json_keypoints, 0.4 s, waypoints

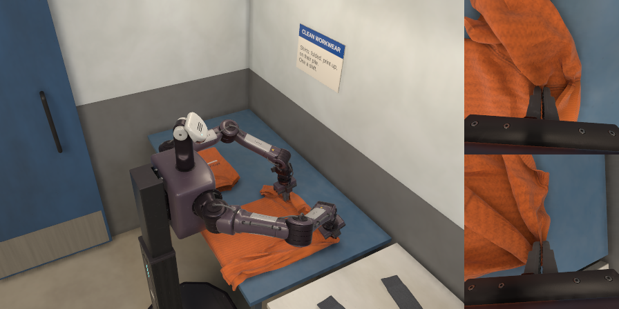R 644 -280 849, 47 15 -87, 88 -9 47, 3. L 610 61 820, 14 0 -99, 99 -2 14, 3. Base. Camera -373 -1196 2237, 38 72 -58, 88 -48 -1
{"right": {"points": [587.4, -297.4, 953.0, 634.1, -278.5, 843.5, 654.5, -280.7, 854.3]}, "left": {"points": [593.0, 61.2, 938.8, 620.8, 60.7, 821.6, 598.6, 61.1, 818.4]}, "base": [0.0, 0.0, 0.000]}

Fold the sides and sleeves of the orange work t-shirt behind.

{"right": {"points": [587.0, -297.0, 958.3, 634.7, -278.5, 849.3, 652.9, -280.5, 858.9]}, "left": {"points": [592.9, 62.3, 945.2, 621.7, 61.5, 828.1, 598.1, 61.9, 824.7]}, "base": [0.2, 0.0, 0.000]}
